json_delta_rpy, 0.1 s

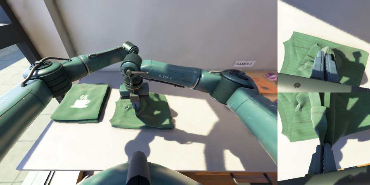R 438 12 970, 6 -5 -100, 1 -100 5, 4. L 635 26 971, 28 -6 -96, 1 -100 6, 4. Base. Head 0 41. Camera 113 0 1338, 75 0 -66, 0 -100 0

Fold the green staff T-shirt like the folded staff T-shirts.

{"right": {"position": {"x": 0.1, "y": 4.3, "z": -4.1}, "rotation": {"roll": -1.0, "pitch": 0.0, "yaw": 0.0}, "grip": 0.02}, "left": {"position": {"x": 0.1, "y": 4.2, "z": -3.8}, "rotation": {"roll": -1.0, "pitch": 0.0, "yaw": 0.0}, "grip": 0.02}}
